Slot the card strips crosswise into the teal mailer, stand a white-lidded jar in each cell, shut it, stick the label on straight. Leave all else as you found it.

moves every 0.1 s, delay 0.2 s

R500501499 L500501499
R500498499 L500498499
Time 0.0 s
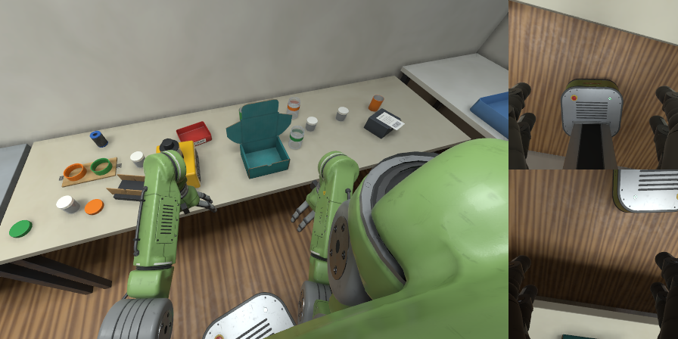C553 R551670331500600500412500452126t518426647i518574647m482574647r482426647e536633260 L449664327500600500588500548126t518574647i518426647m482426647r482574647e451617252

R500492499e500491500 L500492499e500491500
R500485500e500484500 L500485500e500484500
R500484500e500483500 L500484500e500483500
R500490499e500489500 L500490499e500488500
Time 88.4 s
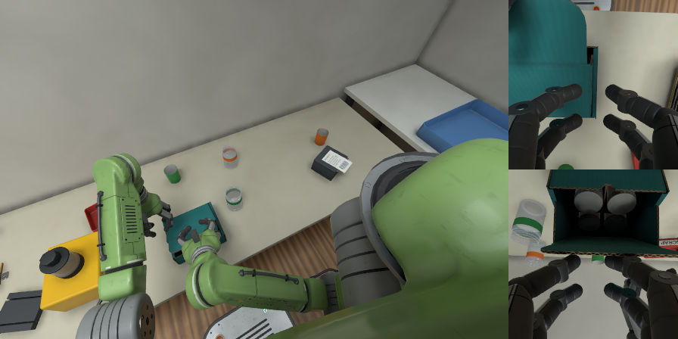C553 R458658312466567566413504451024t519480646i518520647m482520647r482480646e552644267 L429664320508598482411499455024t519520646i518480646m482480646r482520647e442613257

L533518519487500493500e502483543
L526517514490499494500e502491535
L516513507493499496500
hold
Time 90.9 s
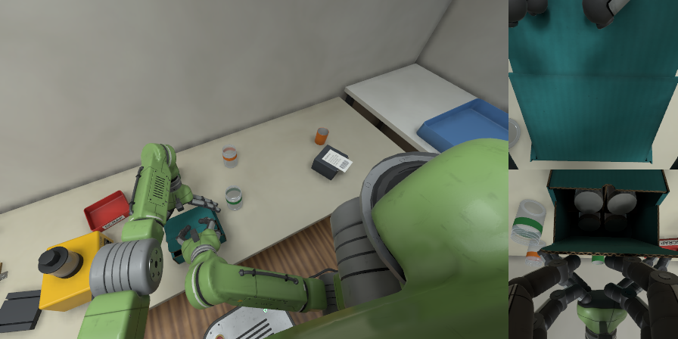C553 R458657312466567566413504451024t519480646i518520647m482520647r482480646e551644267 L447676324520589460411500454126t519602627i518398629m482397629r482603629e444608274

hold
hold
hold
Lt500498501i500501501m500502501r500499501
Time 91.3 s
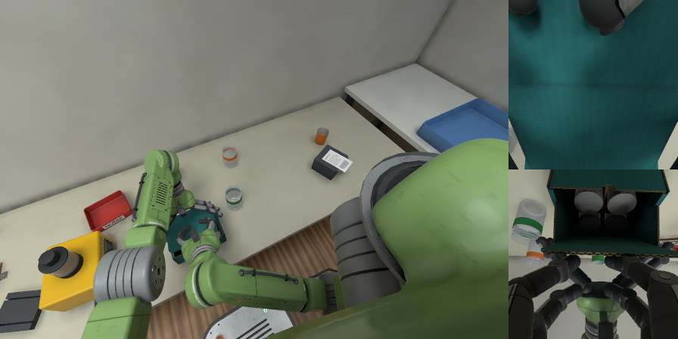C553 R458657312466567566413504451024t519480646i518520647m482520647r482480646e551644267 L447679323520589460411500454126t519602627i518398629m482397629r482603629e445610272

Lt500493506i500508505m500508505r500492505
Lt500488509i500513508m500513508r500486508
Lt500489509i500512508m500511507r500488507
Li500510506m500510506r500491505
Lt499500500i500498499m500502501r500503498
Lt500496502i500503501m500508504r500493504
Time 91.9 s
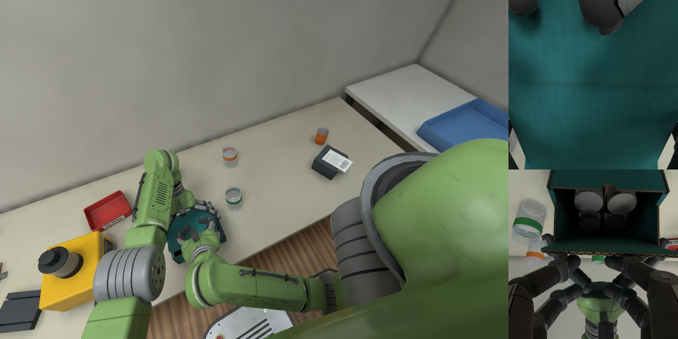C553 R458657312466567566413504451024t519480646i518520647m482520647r482480646e551644267 L447679323520589460411500454126t519592635i518408635m482409636r482591636e445610273

Lt500491504i500510505m500515507r500485507
Lt500486507i500519509m500522510r500476511
Lt500486507m500522510
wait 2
R502504497 L501502499
R504508494 L501503499501500500500
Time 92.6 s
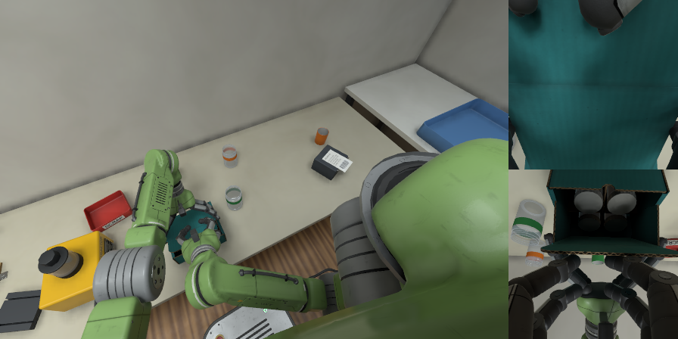C553 R458657312466567566413504451024t519480646i518520647m482520647r482480646e551644267 L447679323520589460411500454126t519590636i518409636m482411637r482589637e445610273

R505512492502500501500
R505515492503499501500
R504517494505499502500 L500500500
R503519495507500503500i500499500 L500499500500500500500
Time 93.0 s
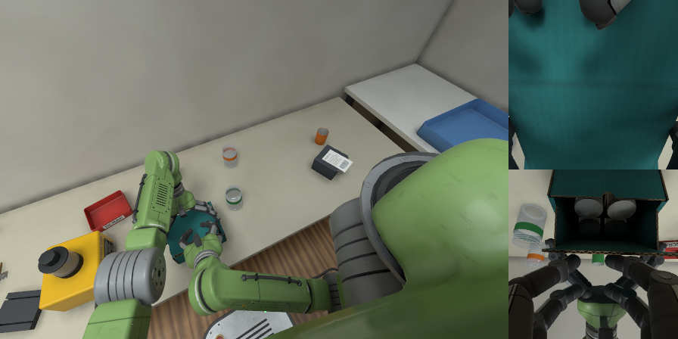C553 R460661310465565568413505451025t519480646i518520647m482520647r482480646e555643268 L448680322520590461411500455126t519590636i518410636m482411637r482589637e445611272

R502522498509500504500
R500523501512499504500
R499522503514499505500
R498519505515499506500 L500500500
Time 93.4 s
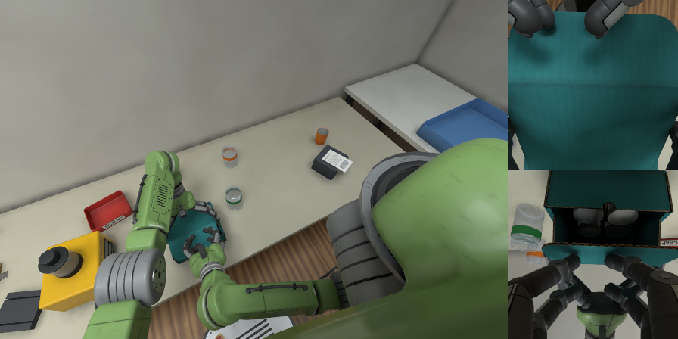C553 R460669309462553575413506451024t519480646i518520646m482520647r482480646e560643270 L448679323520590461411500454126t519590636i518410636m482411637r482589637e445611271

R498516506516499507500
R497514506516500507500i500501501
R496511507516500507500
R496509507516499507500
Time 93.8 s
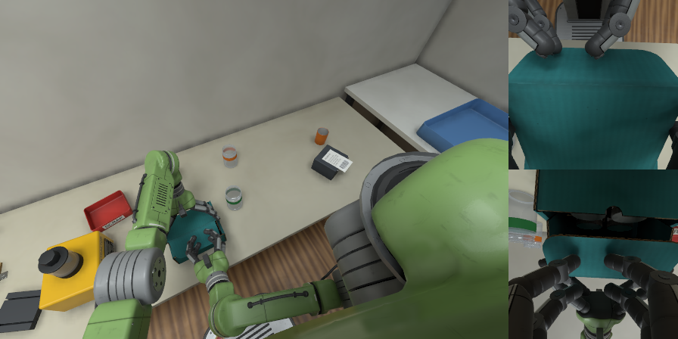C553 R459675311457532585413508452024t519480646i518520646m482520647r482480646e561643272 L447679323520590461411500454126t519590636i518410636m482411637r482589637e445611272

R497507506513499505500
R498506504509500503500 L501502499500500500500t500488506i500518509r500479509
R499506501 L501504498503500501500
R500508499502500501500i500502501 L502506496506500503500
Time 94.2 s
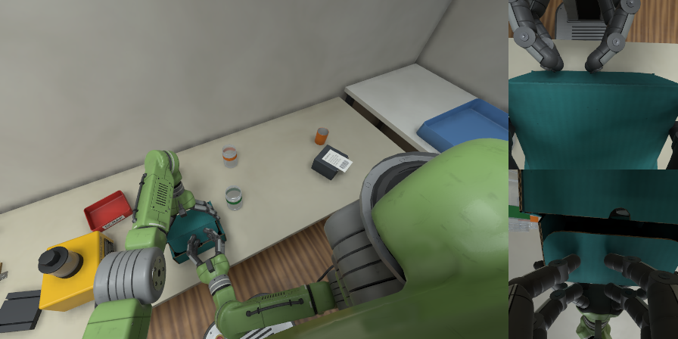C553 R458677314455512588412510453023t519480646i518519646m482520647r482480646e558644271 L447679323520590461411500454126t519590636i518410636m482411637r482589637e445611272

R501509498 L503510494509500505500
R502509497 L503513493512500506500
R502507495 L503515493513500507500
R502506494 L503515494513500507500
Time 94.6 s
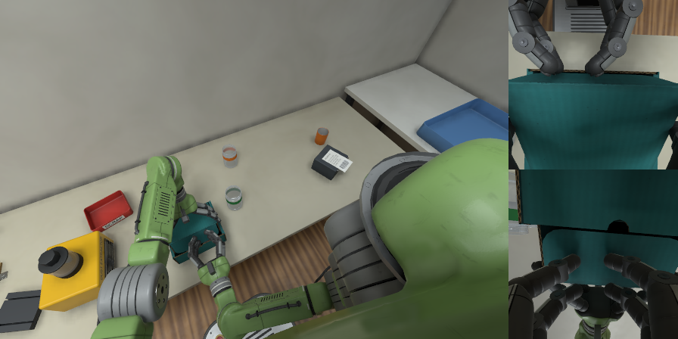C553 R458680313454510588412511453024t519480646i518520647m482520647r482480646e557644272 L448682322514595473411500454126t519590636i518409636m482411637r482589637e447617262

R502508495 L502513495511500505500
R502509497i500499499 L502509496508500504500
L501506498
hold
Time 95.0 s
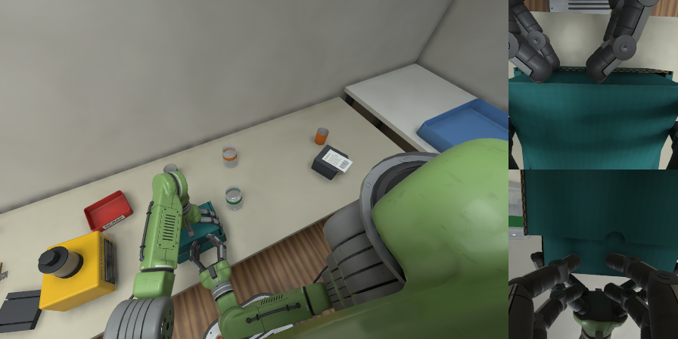C553 R459683311454510588412511453025t519480646i518521647m482520647r482480646e555645272 L449687320506599488411500454126t519590636i518409636m482411637r482589637e450624251

R500501499
hold
Lt500491504i500514507m500516507r500485507
R500501500 Lt500497502i500505503m500505503r500495503
Lt500501500i500499500m500499500r500501500
Lt500501499i500499499m500499499r500501499
Lt500502499i500498499m500499499r500502499
Lt500502498i500498499m500498498r500502498
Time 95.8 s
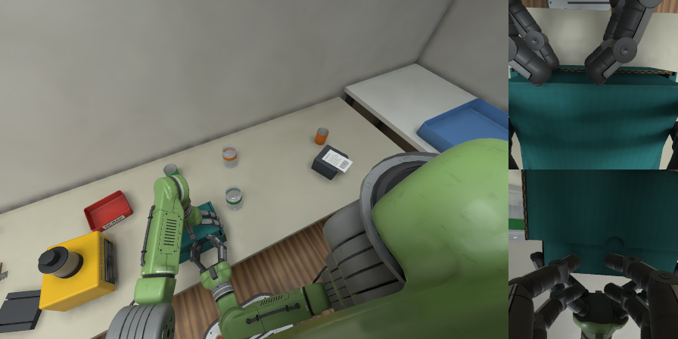C553 R459684311454510588412511453024t519480646i518520646m482520647r482480646e555645272 L449688320505599489411500454126t519592635i518407634m482408635r482591635e450625250

Lt500506495i500494497m500492495r500507496
Lt500508492i500491494m500489492r500510493
Lt500507494i500493495m500491494
hold
Lm500497498
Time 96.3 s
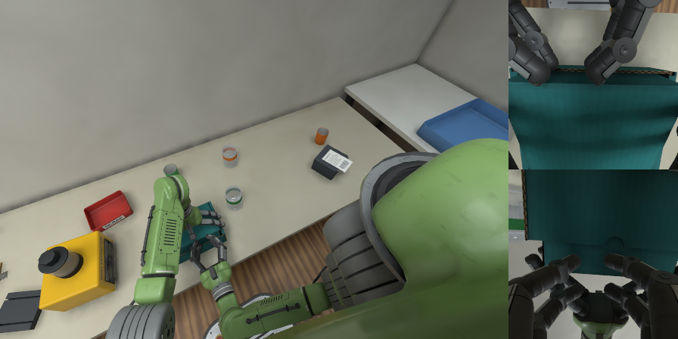C553 R459684311454510588412511453024t519480646i518520646m482520647r482480646e555645272 L449688320505599489411500454126t519599628i518399630m482401630r482599631e450625250

Lr500503498
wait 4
R500500499499500500500 L500500500
R501498499497500499500 L499491502
R501495498494500497500 L496481504
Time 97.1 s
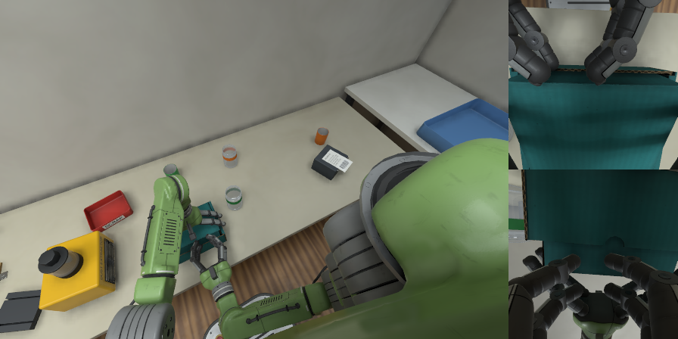C553 R459684311454510588412510453024t519480646i518520646m482520647r482480646e555645272 L449688320505599489411500454126t519601627i518399629m482397628r482602628e450625250

R501490499489501495500 L489471506501503500500
R500486500486501494500 L480466507502506501500
R499484502484500493500 L467468505504511501500
R498484504484500493500 L457476503505515502500
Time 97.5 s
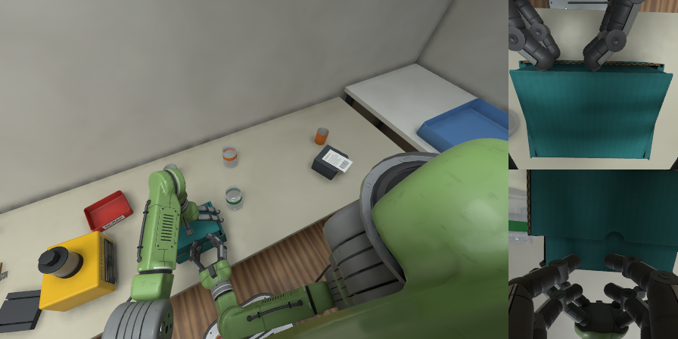C553 R460681311456523587412509453024t519480646i518520646m482520647r482480646e559643272 L445678322505599490410500457126t519601627i518399629m482398628r482602628e448620252

R497485506484501493500e503499496 L452481500505517502500e488487497
R496488508484501493500e498501494 L453484497505517502500e488488495
R493493512484501493500 L459487492504517502500
R491499516484501492500 L467492488503518502500
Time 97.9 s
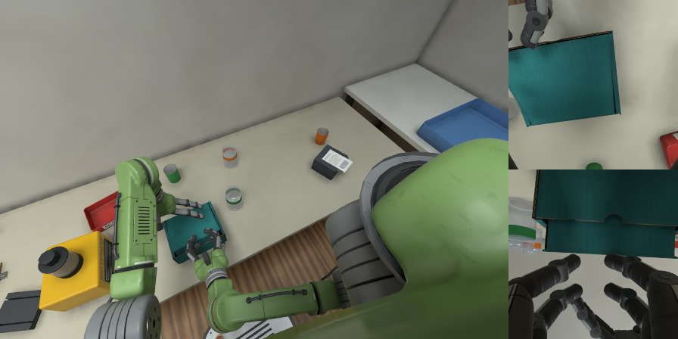C553 R459675313460548578413507451024t519480646i518520646m482520647r482480646e560643269 L427667324502600497403501477126t519601627i518399629m482398628r482602628e443615251

R490503518484501492500 L473495486501518501500
R491507518484501493500 L477498484500518501500
R493512513484501493500 L479500482500518500500
R496516507485501493500 L480501480500519500500
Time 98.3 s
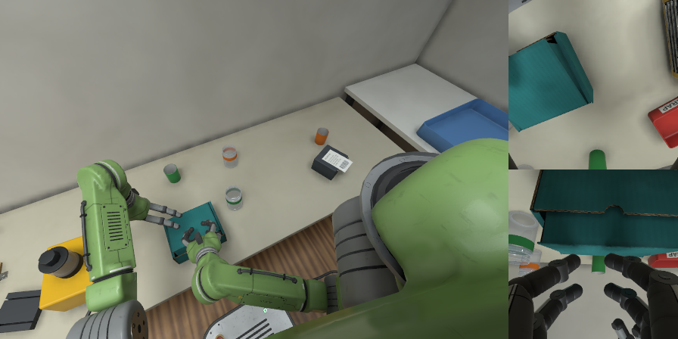C553 R455675319467569565413505451024t519480646i518520646m482520647r482480646e549645266 L413664319500600500400500504126t519601627i518399629m482398628r482602628e441613247

R499518502488501494500 L481501479499518501500
R501518500491501496500 L481501479499518501500e498500490
R501516499493500497500i500501501 L480501479500518500500e498502490
R501513499494500497500i500501501 L481500480500517500500e498502491
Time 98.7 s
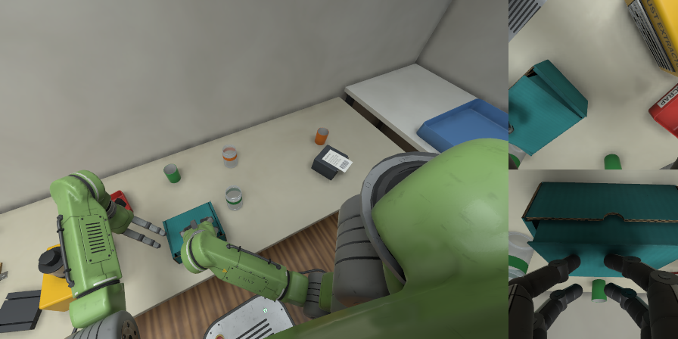C553 R454682322475583550413502451023t519480646i518519646m482520647r482480646e541646267 L405664310500600500405500531126t519601627i518399629m482398628r482602628e440612242

R501511499 L485500484500514501500e498501494
R501509499498500499500 L490501489499510501500e499501496
R501506499i500502501 L495501494499505500500e499501499
L499500498500502500500e499500500
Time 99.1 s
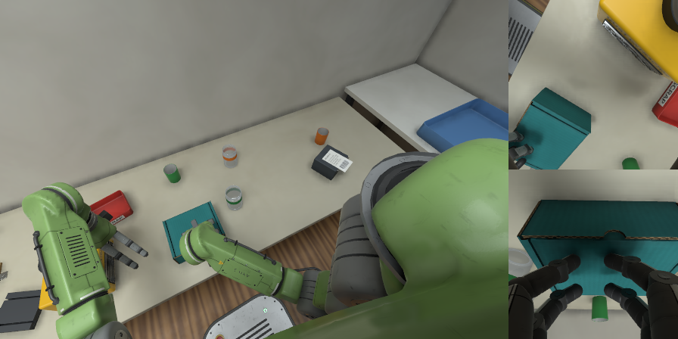C553 R454686321477587544413502451023t519480646i518519646m482520647r482480646e539646267 L397663303500600500414500552126t519601627i518399629m482398628r482602628e439613239

R501503500 Le500500500
hold
Ri500503501
hold
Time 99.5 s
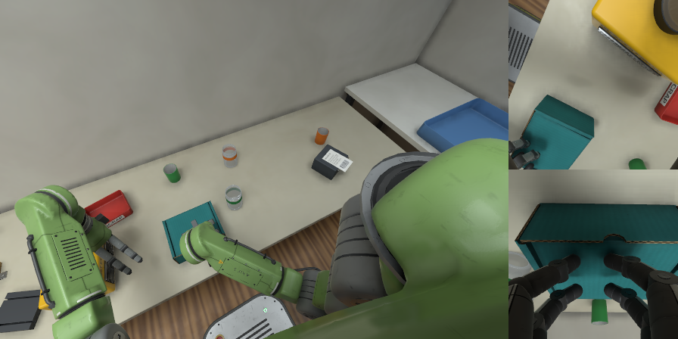C553 R454686321477587543413501451023t519480646i518519646m482520647r482480646e539646268 L396663302500600500416500554126t519601627i518399629m482398628r482602628e439612239

R501498500i500499500m500499500r500501500 L503501498500502500500t500494505i500507504m500507504r500493504
R501488500t500505499i500493498m500492498r500507498 L507501496500506500500t500489509i500513508m500513508r500487508
R503480499502496498500t500510497i500484495m500485495r500515495 L514501492500512500500t500488509i500513508m500513508r500487508e508505491
R507479498505488495500t500515494i500478491m500478491r500522491 L522500489500519500500t500488509i500512508m500512508r500488508e512508485
R509484498507481493500t500498502i500505502m500505502r500496502 L528501486500523500500t500489508i500512508m500511508r500489508e515509482
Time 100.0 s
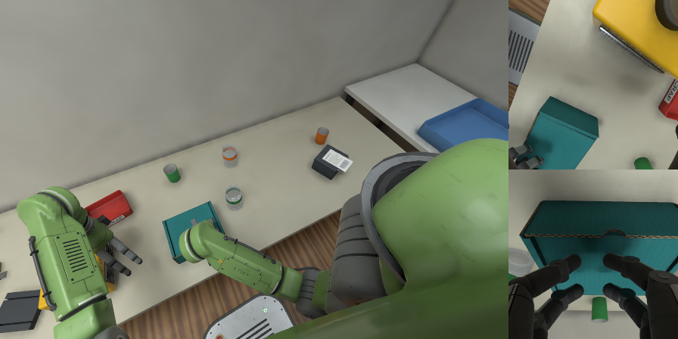C553 R455682321477587543414503449013t519484645i518513645m482513645r482486645e539645267 L399663300500600500422500562126t519592635i518409636m482408635r482592635e441613236

R509489498509476491500t500493503 L530501485500524500500t500491507i500512508m500512508r500488508e515507480
R509492498510473490500 L526501487500521500500t500490506i500512507m500512507r500488507e512506483
R509492499511472490500i500506502 L518501491499515500500t500491505i500512504m500513505r500487505
R510492499510472490500 L511502495499509499500t500491503i500512502m500512503r500488503
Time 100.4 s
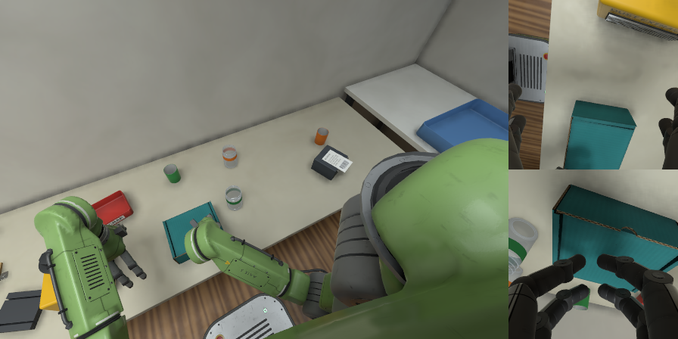C553 R458677320473585545437520425017t519483646i518516646m482516646r482484646e544645266 L411664295499600501446499584126t519580644i518422644m482421644r482579644e447618229

R510492498510472489500 L504501498t500493501i500511500m500510501r500490501
R510492498510472489500 L501501499t500494500i500512500m500512500r500488500
R510491498511472490500 L500501500500500500500t500495500i500512500m500512500r500489500
R511491498510472490500 Lt500494500i500513500m500512500r500489500
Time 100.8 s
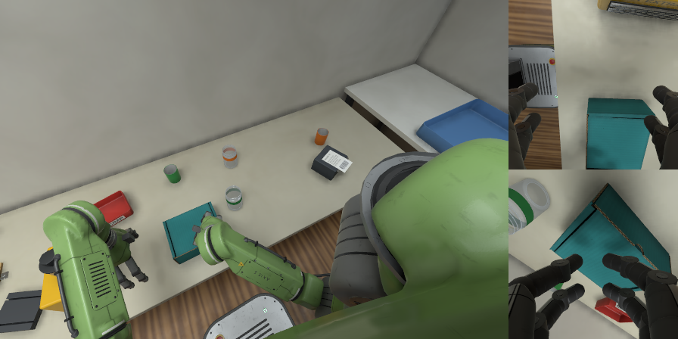C553 R462673320467583545476539411020t519482646i518518647m482518647r482482647e550644263 L413664294500600500453500588116t519569647i518437646m482435647r482565647e448618227

R511492498510472490500 Lt500490500i500513500m500512500r500488500
R511492499510472490500 Lt500490500i500512500m500512500r500488500
R510492499511472490500 Lt500490500i500513500m500512500r500488500
R510492498510473489500e505500492 Lt500491500i500512500m500512500r500488500
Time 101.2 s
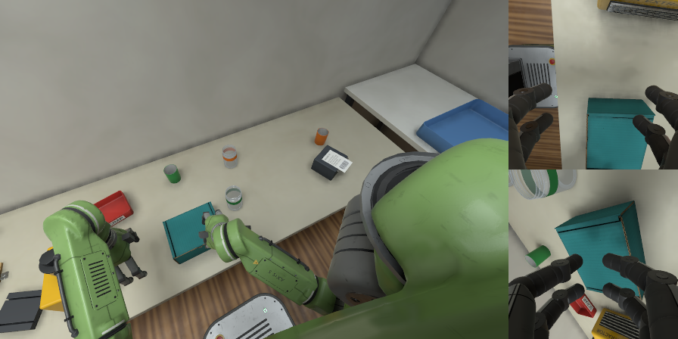C553 R466669319461582543520553417020t519482646i518518647m482518647r482482647e556642259 L413664294500600500453500588091t519559647i518452646m482450647r482550647e448618227

R510492498510474490500 Lt500491500i500512500m500512500r500488500
R508493499509477491500 Lt500490500i500512500m500512500r500488500
R506495499506483494500 Lt500490500i500512500m500512500r500488500
R504498499503489496500 Lt500490500i500512500m500512500r500488500
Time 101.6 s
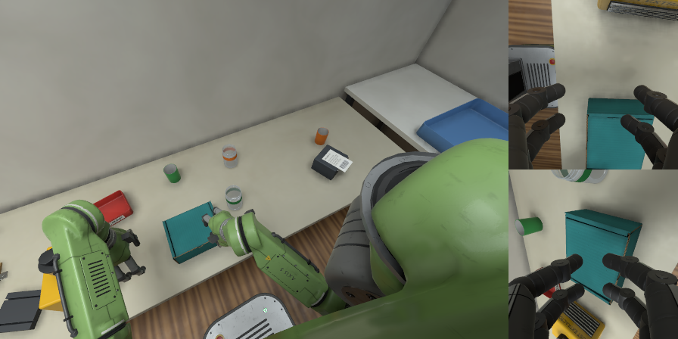C553 R470664319457582539555558440020t519482646i518518647m482518647r482482647e558641255 L413664294500600500453500588066t519547647i518466646m482464647r482537647e448617227

Lt500489500i500512500m500512500r500488500
Lt500488500i500512500m500512500r500488500
Lt500488500i500512500m500512500r500488500
Lt500488500i500510500m500512500r500487500
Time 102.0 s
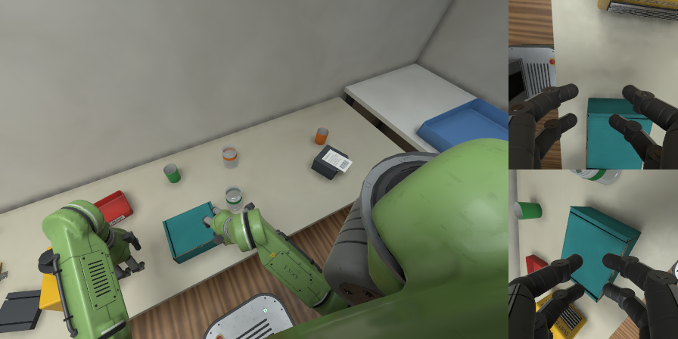C553 R471664318456582537563557447020t519482646i518518647m482518647r482482647e557640254 L413664294500600500453500588039t519534647i518480647m482478647r482523647e448617227

Lt500487500i500505500m500506500r500494500
Lt500487500i500504500m500506500r500494500
Lt500487500i500502500 B500496500
Lt500498499i500506498m500507498r500493498 B500491500
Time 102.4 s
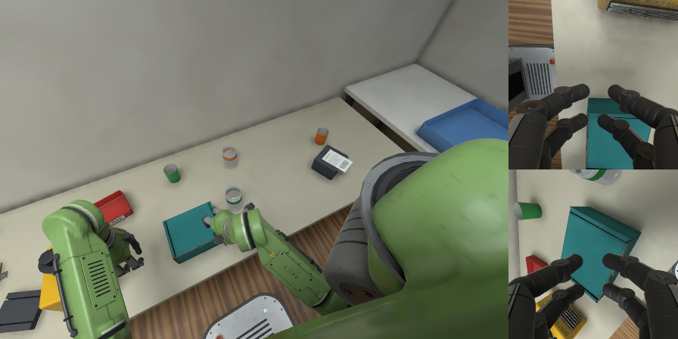C553 R471664318456582537563557447020t519482646i518518647m482518647r482482647e557640254 L413664294500600500453500588014t519518647i518488647m482488647r482513647e448617227

Lt500500499i500501500m500501500r500499500 B500484500
Lt500498500 B499479500
Li500498501 B499473500
Lm500499500r500501500 B499468500
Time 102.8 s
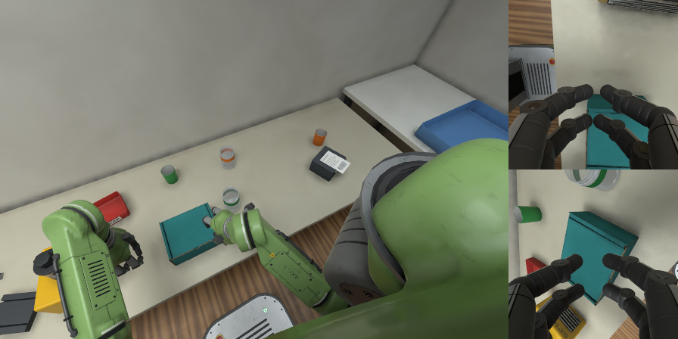C553 R471664318456582537563557447020t519482646i518518647m482518647r482482647e558640255 L414664294500600500453500588007t519514646i518491646m482491647r482509647e449617227

B500462500
B500458500
B499453500
B499449500
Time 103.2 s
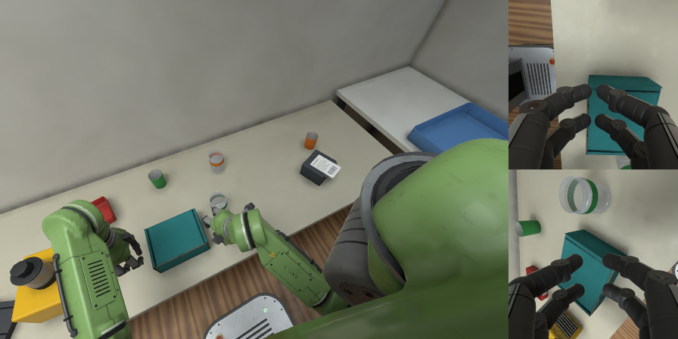C553 R471664319456582537563557447020t519482646i518518647m482518647r482482647e558640255 L414664294500600500453500588004t519510647i518490647m482490647r482510647e448617227

B499445500
B499441500
B499438500
B499436500
